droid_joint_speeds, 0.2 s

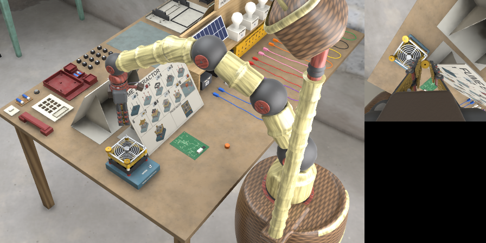R joints -9 33 22 66 0 59 -34, 731 115 1021, -1 -1 -100, 69 -72 0, 22. Torso joints 274. Base. Camera -290 1011 2323, 44 -56 -70, -78 -62 0

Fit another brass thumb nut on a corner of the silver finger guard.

[-0.01, 0.07, 0.05, 0.00, 0.00, -0.12, 0.01, 0.92, 0.000, 0.000, 0.000, 0.00]
